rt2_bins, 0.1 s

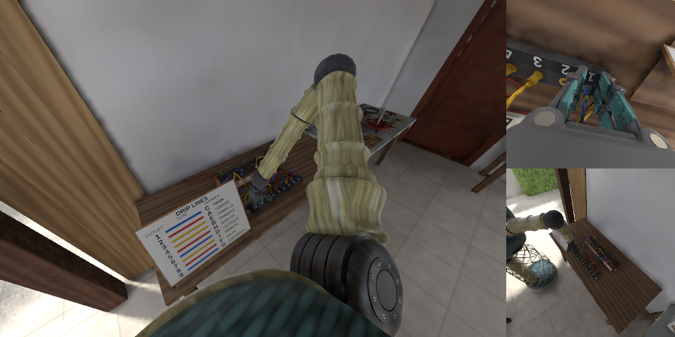R 514 -491 64, 14 -2 -99, 13 99 0, 24. Base. Head -45 42. Camera 111 -61 857, 52 -53 -67, -71 -70 0

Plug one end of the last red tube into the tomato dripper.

0 125 128 139 128 128 128 200 128 128 128 128 128
